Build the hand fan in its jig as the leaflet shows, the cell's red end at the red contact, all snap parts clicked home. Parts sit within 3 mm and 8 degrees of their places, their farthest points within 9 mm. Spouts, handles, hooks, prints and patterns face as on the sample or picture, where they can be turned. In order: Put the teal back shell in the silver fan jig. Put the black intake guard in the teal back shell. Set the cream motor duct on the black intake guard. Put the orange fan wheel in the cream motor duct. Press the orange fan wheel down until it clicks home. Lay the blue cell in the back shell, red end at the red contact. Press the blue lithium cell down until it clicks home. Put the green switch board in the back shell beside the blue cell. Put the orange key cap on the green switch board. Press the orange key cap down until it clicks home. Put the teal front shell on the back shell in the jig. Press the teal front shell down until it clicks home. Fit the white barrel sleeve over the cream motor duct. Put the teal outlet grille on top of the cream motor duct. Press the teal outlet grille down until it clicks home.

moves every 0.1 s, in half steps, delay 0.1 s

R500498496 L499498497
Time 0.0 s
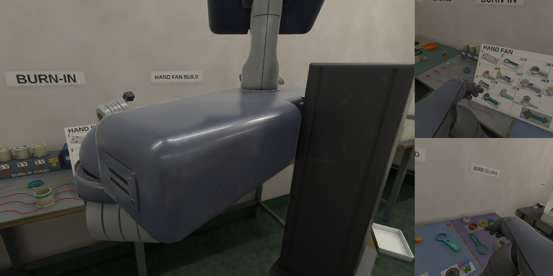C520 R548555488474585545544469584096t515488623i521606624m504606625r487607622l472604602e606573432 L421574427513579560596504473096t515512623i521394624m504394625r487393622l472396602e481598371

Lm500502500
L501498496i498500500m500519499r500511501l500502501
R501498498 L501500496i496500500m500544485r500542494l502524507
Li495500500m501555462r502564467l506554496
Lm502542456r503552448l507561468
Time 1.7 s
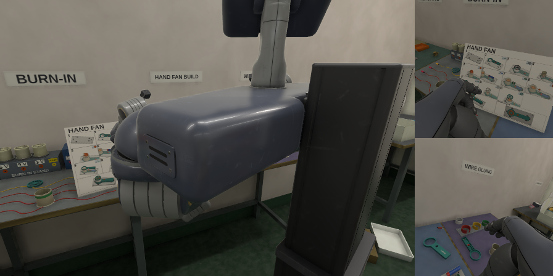C520 R562554499476585546548469582096t515488623i521606624m504606625r487607622l472604602e616573440 L432574443516579559595504470072t515512623i516395624m506456574r490460567l479461559e489598383

B509453482
L501498498 B510449480
B511445478
B512442477
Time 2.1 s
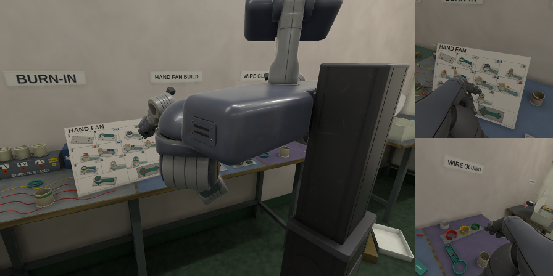C520 R583554515478585548552469579096t515488623i521606624m504606625r487607622l472604602e633573453 L450574467519579558593504464072t515512623i516395624m506456574r490460567l479461559e503598403

B512440477
B512439476
B512437475
B513437475
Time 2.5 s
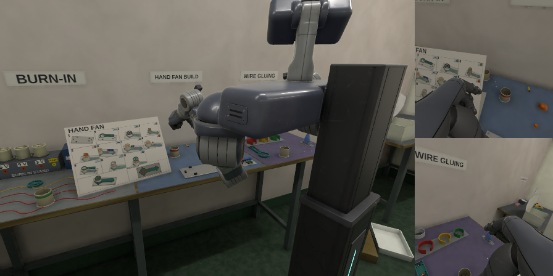C520 R611555534482585549558469575096t515488623i521606624m504606625r487607622l472604602e656573467 L475574495523579556590504457072t515512623i516395624m506456574r490460567l479461559e522598427

B513437475
B512438475
B512440476
B512442477
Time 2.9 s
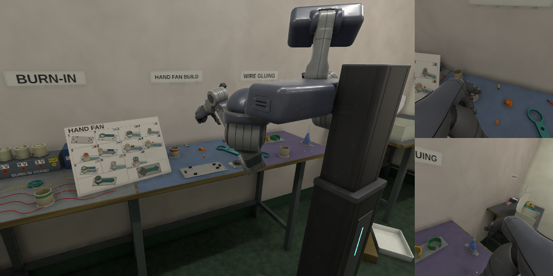C520 R642555550486585550564469571096t515488623i521606624m504606625r487607622l472604602e681573481 L503574523528579554587504450072t515512623i516395624m506456574r490460567l479461559e545598451

B511445478
B510449480
B510453482
B509458483
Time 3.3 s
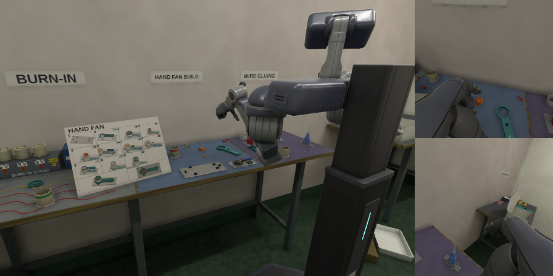C520 R669555563489585551568469566096t515488623i521606624m504606625r487607622l472604602e704573491 L529574544531579552583504445072t515512623i516395624m506456574r490460567l479461559e566598470

B508463485
B507468487
B505474490
B504480492
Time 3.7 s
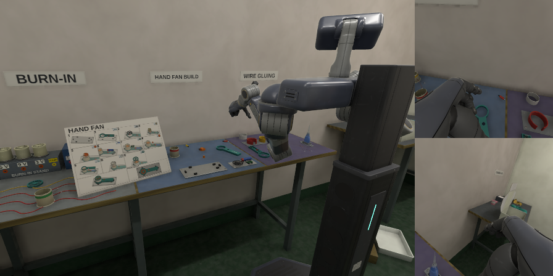C520 R687555570491585551571469563096t515488623i521606624m504606625r487607622l472604602e720573497 L546574558533579551581504441072t515512623i516395624m506456574r490460567l479461559e582598483

B503486495
B502493497
hold
hold
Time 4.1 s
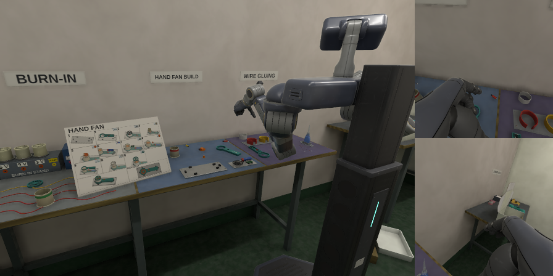C520 R693555572492585551572469562096t515488623i521606624m504606625r487607622l472604602e727573499 L552574562534579550580504440072t515512623i516395624m506456574r490460567l479461559e588598488

hold
hold
hold
hold
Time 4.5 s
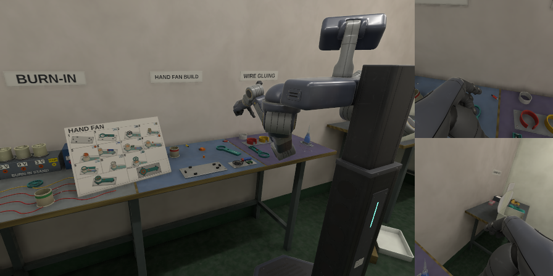C520 R693554572492585552572469562096t515488623i521606624m504606625r487607622l472604602e726573499 L552574561534579551580504440072t515512623i516395624m506456574r490460567l479461559e588598488

hold
hold
L503496499500496500500t500496501i500504501
L510494502497488501500t500488501i500511501
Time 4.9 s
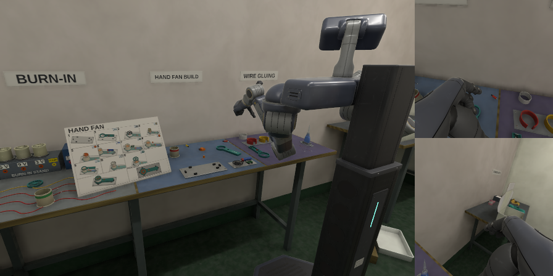C520 R693555572492585552572469562096t515488623i521606624m504606625r487607622l472604602e726573499 L552574561534579551580504441072t515512623i516395624m506456574r490460567l479461559e588598488

L520494503496480500500t500489501i500511501
L526498505495472502500t500487500i500514500
L531502509495468502500t500489500i500506500
L531506509493466502500t500494500i500506500
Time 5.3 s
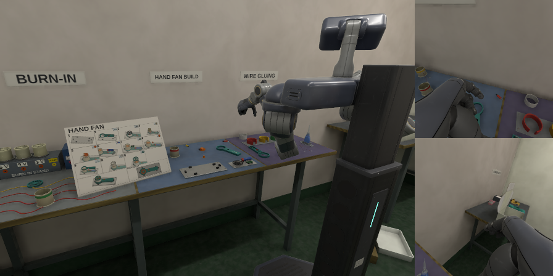C520 R693555572492585552572469562096t515488623i521606624m504606625r487607622l472604602e726573499 L556573563524581553589503455049t515498624i516410625m506456574r490460567l479461559e591597487

L531512509493466502500t500495500i500505500
L533516510493464502500t500488500i500515500m500500498r500500497l500499498
L533520510493464502500t500494500i500506500m500500499r500500499l500499500
L533524510492466499500t500502500i500497500m500500501l500500501
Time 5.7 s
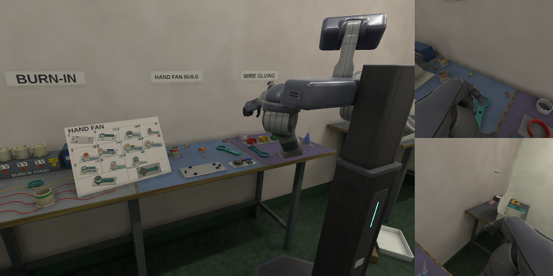C520 R693555572492585552572469562096t515488623i521606624m504606625r487607622l472604602e726573499 L563576566509585553598502480033t515487624i516421625m506456573r490460565l479461558e596595485

L532530512493466497500m500500501r500500501
L530536511494464500500
L531546509494464500500
L533556510493466497500
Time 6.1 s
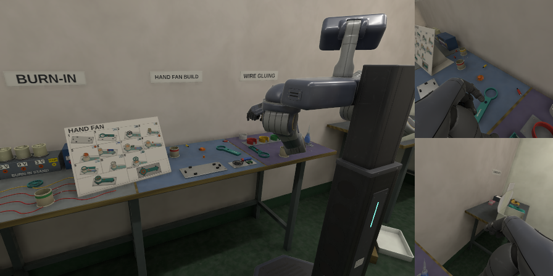C520 R693555572492585552572469562096t515488623i521606624m504606625r487607622l472604602e726573499 L570584569495587548600502507041t515492624i516415625m506456574r490460566l479461560e599591486

L530572511493466495500
L526586512495468496500
L521594508497474497500
L516596504497482497500
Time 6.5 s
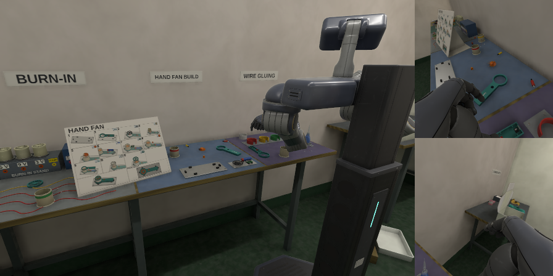C520 R693555572492585552572469562096t515488623i521606624m504606625r487607622l472604602e726573499 L576601572486590542595501532041t515492624i516415625m506456574r490460566l479461560e600588488

L510592502497488497500
L504580500499492497500e496504499
L503558499e499504497
L501536498500500500500e499506497
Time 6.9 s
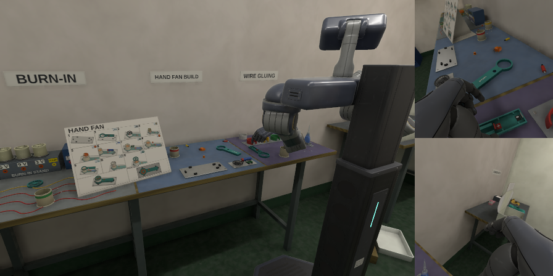C520 R693554572492585552572469562096t515488623i521606624m504606625r487607622l472604602e726573499 L578621573483591539592500540041t515492624i516415625m506456574r490460566l479461560e599589488

L499516497
hold
R499498497 L499498497
hold
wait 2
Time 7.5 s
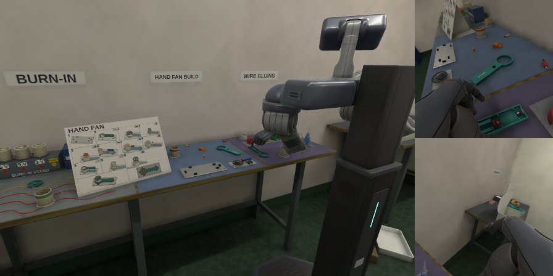C520 R693555572492585552572469562096t515488623i521606624m504606625r487607622l472604602e726573499 L578624573483591539592500540041t515492624i516415625m506456574r490460566l479461560e599590487

hold
L498496495
hold
L499498497
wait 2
L502510494t500494500i500506500
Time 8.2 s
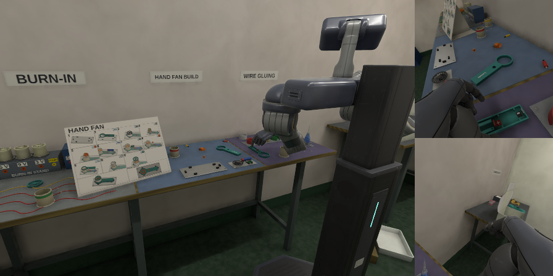C520 R693555572492585552572469562096t515488623i521606624m504606625r487607622l472604602e726573499 L578624572483591539592500540041t515492624i516415625m506456574r490460566l479461560e599590487

L505524493500502500500
L505536493t500494500
L503540493t500496500i500504500
L500534494t500501500i500501500
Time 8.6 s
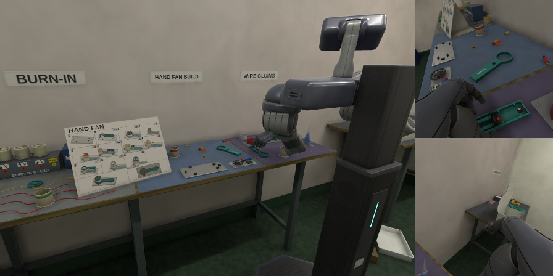C520 R693555572492585552572469562096t515488623i521606624m504606625r487607622l472604602e726573499 L579629572483591539592500539033t515487624i516420625m506456574r490460566l479461560e599592486

L499522497t500496500i500506500m500500499r500500499l500500499
L499514497t500499500i500502500m499500500r501500500l501500500
L499512497t500493499i500507499m500500499r500500499l500500499
Lt500499500i500498500m500500501r500500501l500500501
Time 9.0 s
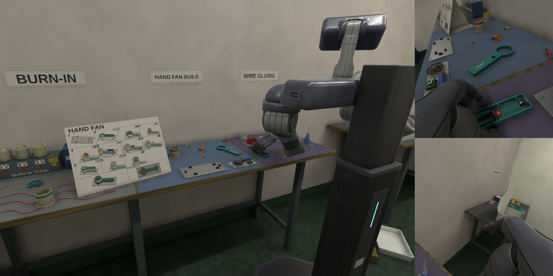C520 R693555572492585552572469562096t515488623i521606624m504606625r487607622l472604602e726573499 L579634572483591539592500539029t515484624i516425625m506456574r490460566l479461559e598593486

L497510497i499497500
hold
Lt498501500i499496500l501500500
L497508497t499496500i500502500
L497504497t499495500i500503500
L497500497
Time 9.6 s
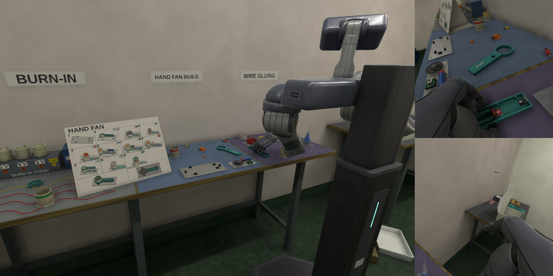C520 R693555572492585552572469562096t515488623i521606624m504606625r487607622l472604602e726573499 L579634572484590539592499539027t516483624i515425625m506456574r490460566l479461560e598593486

L497498497t499495500i500503500
Lt499495500i500503500
Lt499495500
Lt499495500i499503500
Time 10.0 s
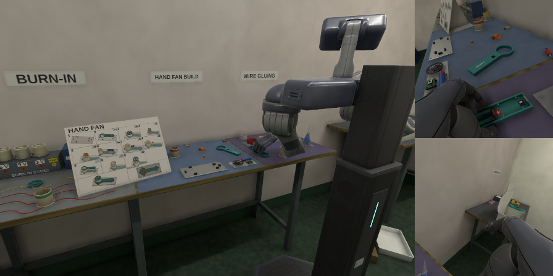C520 R693555572492585552572469562096t515488623i521606624m504606625r487607622l472604602e726573499 L579634572484591539592500539022t516479624i515428625m506456574r490460566l479461560e598593486

Lt499495500i499503501
Lt499500500i499501501
Lt500495499i501504499m500500499r500500499l500500499
Lt500490497i501509497m500500497r500500497l500500497
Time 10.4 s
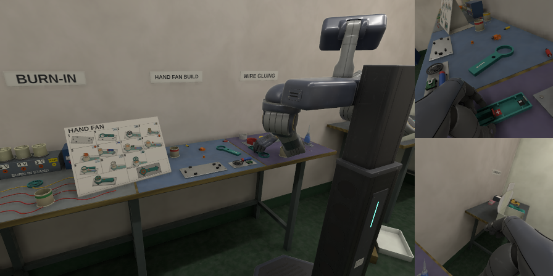C520 R693555572492585552572469562096t515488623i521606624m504606625r487607622l472604602e726573499 L579634571484591539592500539019t515477625i515430626m506456574r490460566l479461560e598593486

Lt501485496i502513496
Lt500488497i501510497m500500497r500500497l501500497
Lt500494499i501506499m500500497r500500497l501499497
Lt500495499i501504499m500500497r500500497
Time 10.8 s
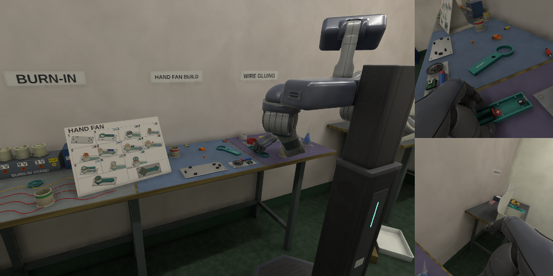C520 R693555572492585552572469562096t515488623i521606624m504606625r487607622l472604602e726573499 L579634571484591539592500539016t516475624i515431625m506456571r490460563l479461557e598593486

Lm500500497r500500497l500500498
L499498497m500500497r500499497l500500498
L499490497t500496499m500500497l500499498
L499478497
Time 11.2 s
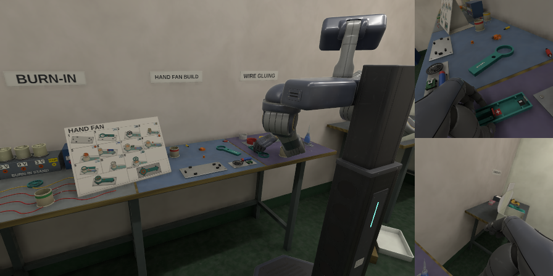C520 R693555572492585552572469562096t515488623i521606624m504606625r487607622l472604602e726573499 L579634571484591539592500539017t516475624i516430625m506456568r490460560l479460554e598593486

L495462496502504501500
L488452493502510501500t500495499m500499499r499499499
L476452491501520498500
L466456489501530498500
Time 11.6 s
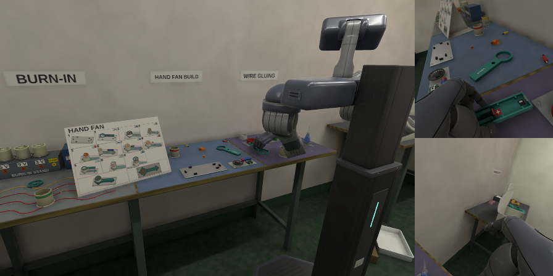C520 R693555572492585552572469562096t515488623i521606624m504606625r487607622l472604602e726573499 L578627571485590540593500536017t515476624i516430625m506456565r490459558l479459553e598594484

L458468486500534500500
L456476486499536502500
L456480486499536502500
L458484486499536502500e481530471
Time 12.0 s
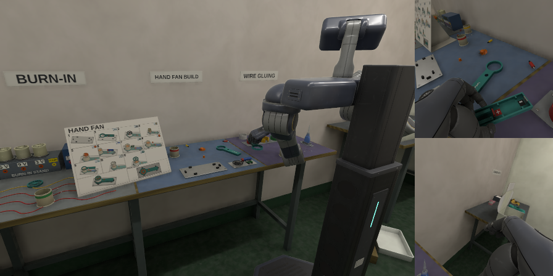C520 R693555572492585552572469562096t515488623i521606624m504606625r487607622l472604602e726573499 L570620569496591542599499511018t515476624i516430625m506455565r490458558l479459553e595603477

L458488486501536503500
L458490486501536503500
L454492485499534502500
L456494486499536502500
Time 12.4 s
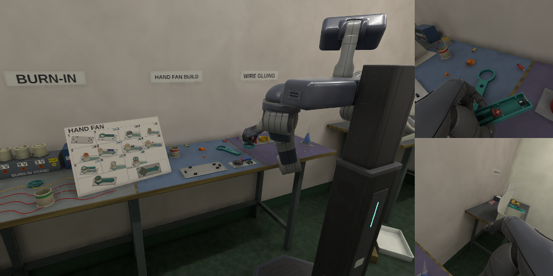C520 R693555572492585552572469562096t515488623i521606624m504606625r487607622l472604602e726573499 L561617566506591542599501484018t515476624i516430625m506455565r490458558l479459553e590610471

L457496488502536501500
L457496488502536501500
L458498486500536500500
L458502486498536499500
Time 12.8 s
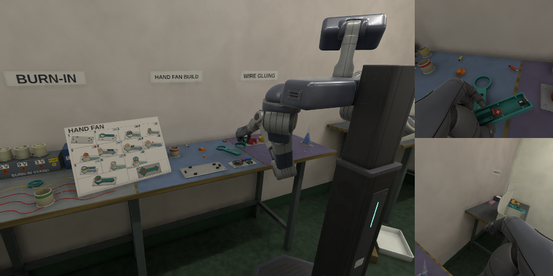C520 R693555572492585552572469562096t515488623i521606624m504606625r487607622l472604602e726573499 L552616564517591539591502458018t515476624i516430625m506455565r490458558l479459553e583614468

L461504490500534500500
L466506489501530498500
L476506491501520498500
L483506494500512500500
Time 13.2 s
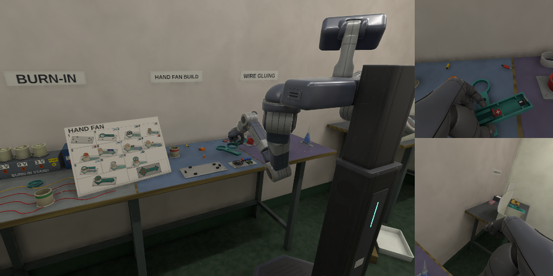C520 R693555572492585552572469562096t515488623i521606624m504606625r487607622l472604602e726573499 L543617561527591532576501435018t515476624i516430625m506455565r490458558l479459553e577616468

L493504495500506500500
hold
hold
hold
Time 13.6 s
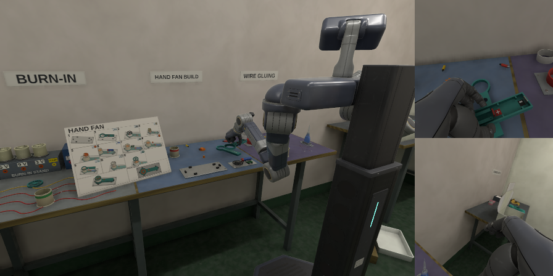C520 R693555572492585552572469562096t515488623i521606624m504606625r487607622l472604602e726573499 L542618561529591531573501432018t515476624i516430625m506455565r490458558l479459553e576616468

Lt501495499
hold
L499500497
hold
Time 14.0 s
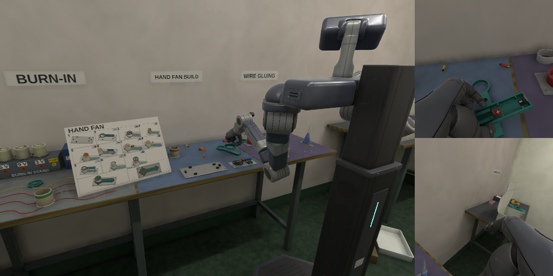C520 R693555572492585552572469562096t515488623i521606624m504606625r487607622l472604602e726573499 L542618561529591531573501432018t516476624i516430625m506455565r490458558l479459553e576616468

hold
hold
B498503500
B494511500
B487522500
